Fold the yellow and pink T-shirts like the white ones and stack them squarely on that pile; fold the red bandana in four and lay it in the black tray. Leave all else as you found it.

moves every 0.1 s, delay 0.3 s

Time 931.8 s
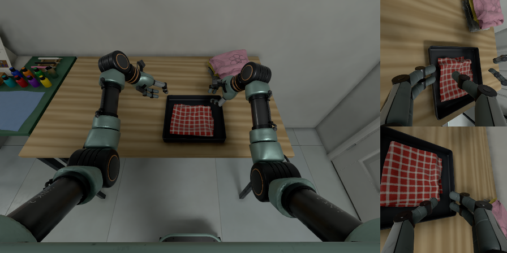C554 R521638386454579541499453589022t500480646i512519647m488519647e550612285 L465635387547582533588456484031t500525645i512477647m488476647e438607290 E500554

R492515506496502495500t500504500i500496500m500496500
R493514505497501495500i500498501
R494512505497501495500t500498503i500499502m500499502
R495512504497501495500t500501500i500499500m500499500
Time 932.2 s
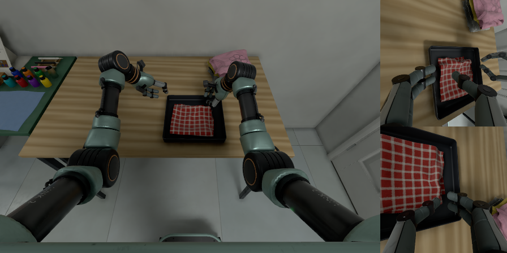C554 R517646389464586535501462593009t500488644i512513646m488514645e545607290 L466635387547582533588456484031t500525645i512477647m488476647e439607290 E500554

R495511504498501496500t500509497i500494498m500494498
R496511502499500497500t500501500i500499500m500499500
R498510501499500498500t500503499i500496499m500497499
R499509499499500499500t500496502i500501501m500501501
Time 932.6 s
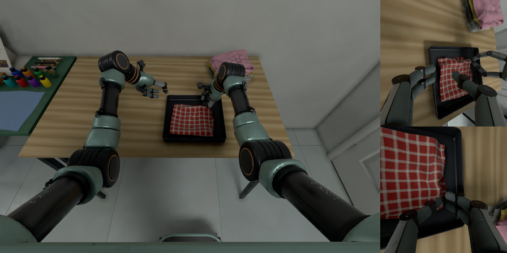C554 R514653392471590531500467594005t500489645i512511647m488511646e542601294 L466635387547582533588456484031t500525645i512477647m488476647e439607290 E500554

R500508499499500500500i500501501
R500509499i500502501m500501501
R500509499
R499508499
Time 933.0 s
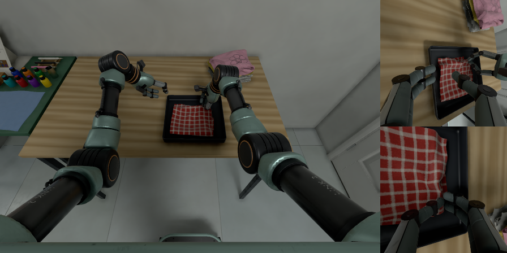C554 R513657393474592530499469595000t500493644i512508646m488508645e541598297 L466635387547582533588456484031t500525645i512477647m488476647e439607290 E500554

R500506499
R500503499
R500502499501500500500
R500500500502501500500
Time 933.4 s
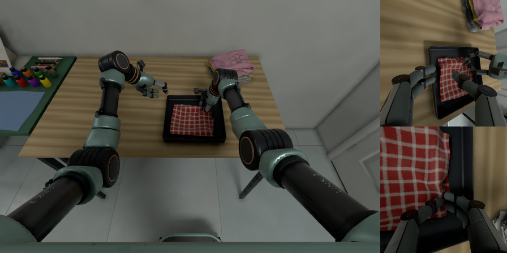C554 R513661393474592529499470595002t500490645i512509647m488510646e542596298 L466635387547582533588456484031t500525645i512477647m488476647e439607290 E500554

R500500501503501500500
R500499503503501500500
R501498504503500500500
R501498503503500501500t500499500
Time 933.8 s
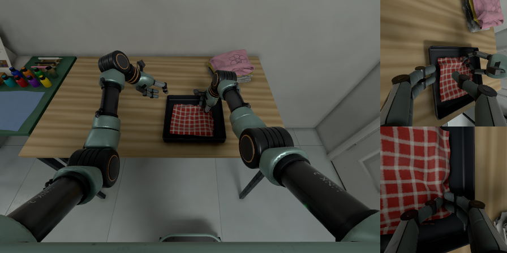C554 R512663394474592530499468595002t500490645i512509647m488510646e542595299 L466635387547582533588456484031t500525645i512477647m488476647e439607290 E500554

R501499502
R500497500
R499494499
R497491497
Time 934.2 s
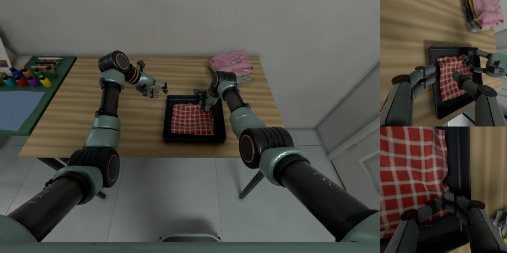C554 R513663396474590534500465593003t500490645i512509647m488510646e542595299 L466635387547582533588456484031t500525645i512477647m488476647e439607290 E500554

R496488496500500501500
R496487496
R496488496500499501500
R495492496500499501500
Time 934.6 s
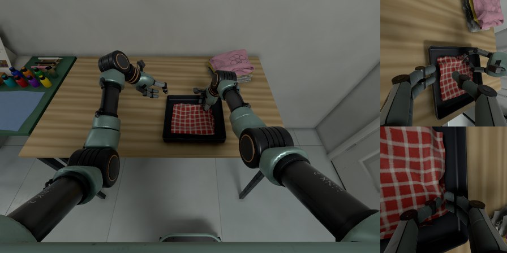C554 R512662397473590535500464593003t500489645i512509647m488510646e542595299 L466635387547582533588456484031t500525645i512477647m488476647e439607290 E500554

R493496496500499502500
R491498496
R490499495500500501500
R493499495500500501500
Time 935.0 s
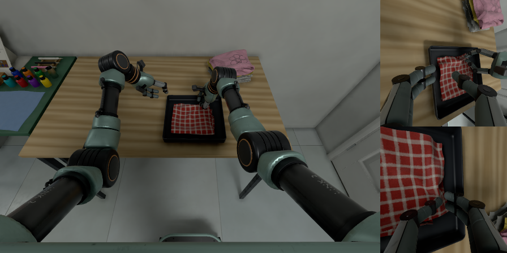C554 R510658396472590534500464593003t500489645i512509647m488510646e541597297 L466635387547582533588456484031t500525645i512477647m488476647e439607290 E500554

R497499497
hold
hold
hold
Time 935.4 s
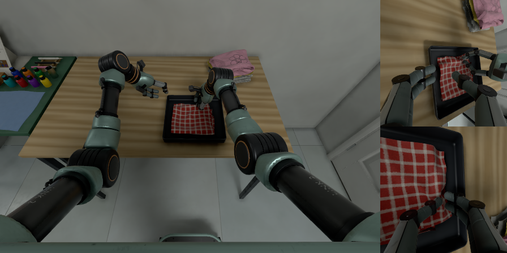C554 R506658394470589534500464593003t500489645i512509647m488510646e539598296 L466635387547582533588456484031t500525645i512477647m488476647e439607290 E500554

hold
R501498498
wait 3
R495499496500499501500
R489499495
R487499494499499501500
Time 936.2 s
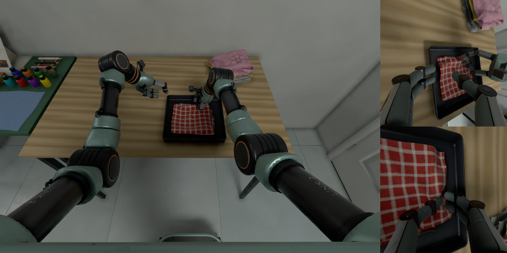C554 R506657394470589534500464593003t500489645i512509647m488510646e539598296 L466635387547582533588456484031t500525645i512477647m488476647e439607290 E500554

R490499495
R494500497500500502500
R497503498
R499506498500499501500
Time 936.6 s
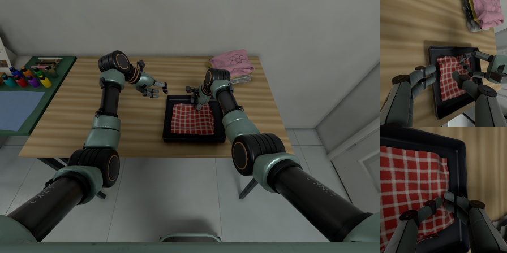C554 R502658393468589533500465594003t500489645i512509647m488510646e538598296 L466635387547582533588456484031t500525645i512477647m488476647e439607290 E500554

R499507498500499501500
R500508499
R500508499
R501505500501500501500
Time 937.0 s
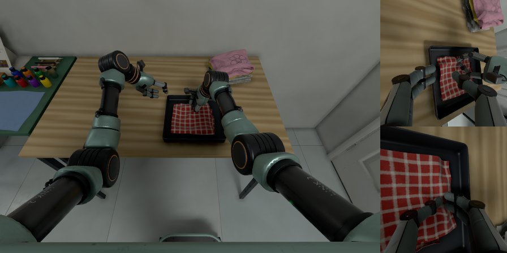C554 R500659393467588533500465594003t500489645i512509647m488510646e537597296 L466635387547582533588456484031t500525645i512477647m488476647e439607290 E500554

R501501501502501501500
R501500502503501500500
R500499503503501500500
R500499503503501501500
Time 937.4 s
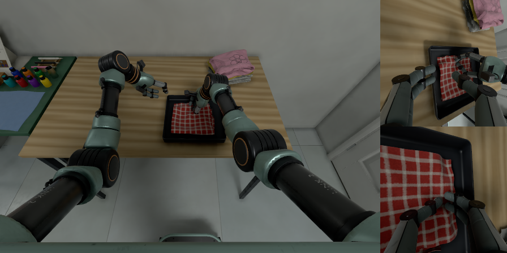C554 R500663393465588533500464593003t500489645i512509647m488510646e538596297 L466635387547582533588456484031t500525645i512477647m488476647e439607290 E500554

R501498503503501501500
R501497501
R501495499i500501500
R502492497
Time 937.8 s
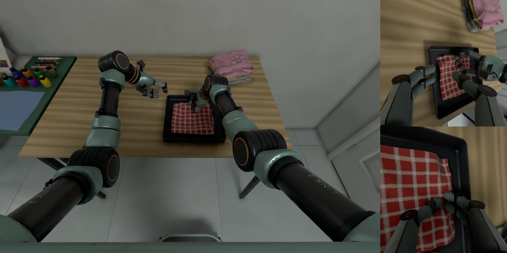C554 R500663395466586537502461592003t500489645i512509647m488510646e538596297 L466635387547582533588456484031t500525645i512477647m488476647e439607290 E500554

R503489497t500499500i500501500m500501500
R503487497500501501500i500501500
R503486497t500499500i500501500m500502500
R504487497500500501500t500499500i500501500
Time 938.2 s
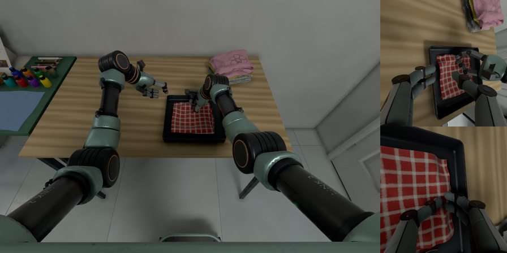C554 R500662396465586538502460592004t500489645i512510647m488510646e538597296 L466635387547582533588456484031t500525645i512477647m488476647e439607290 E500554

R504487497501500502500t500499500i500502500
R506487497t500499500m500501500
R507488496501501502500t500498500i500502500m500502500
R508488495
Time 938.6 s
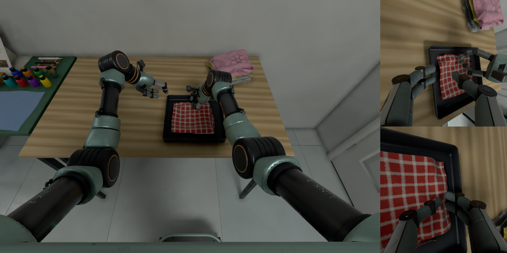C554 R502656395464585539503460591006t500488645i512511647m488511646e538599294 L466635387547582533588456484031t500525645i512477647m488476647e439607290 E500554

R509487494501500502500t500498500i500502500m500502500
R510486493501499502500
R511487493501499502500t500498500i500502500m500502500
R512487492501499502500
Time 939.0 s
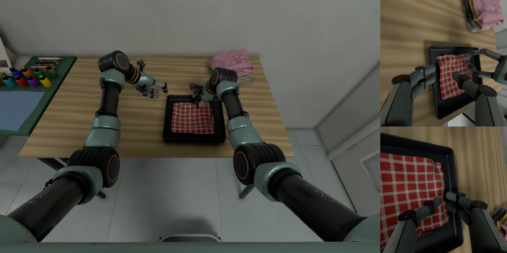C554 R505651394463584540505459591010t500486645i512513647m488513646e539603292 L466635387547582533588456484031t500525645i512477647m488476647e439607290 E500554

R513487492501499502500t500498500i500502500m500502500
R514487491501499502500
R515486491501498502500t500498500i500502500m500503500
R517486490501497501500t500498500i500502500m500502500
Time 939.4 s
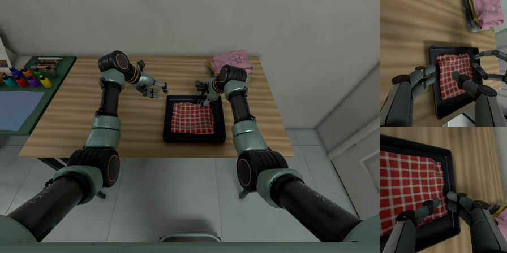C554 R509647392460582541505457590013t500484646i512515647m488515646e541607289 L466635387547582533588456484031t500525645i512477647m488476647e439607290 E500554

R517485490501496501500t500497500i500503500m500503500
R518485490500496501500
R517486490500495500500
R511491494
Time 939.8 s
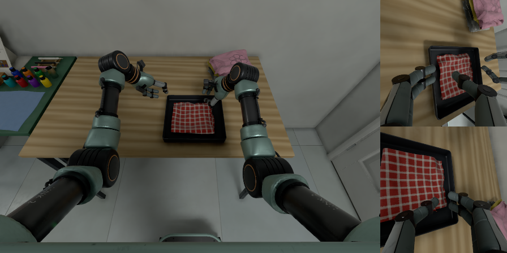C554 R516641388457580541503456590018t500482646i512517647m488517646e546610286 L466635387547582533588456484031t500525645i512477647m488476647e439607290 E500554

hold
hold
hold
hold
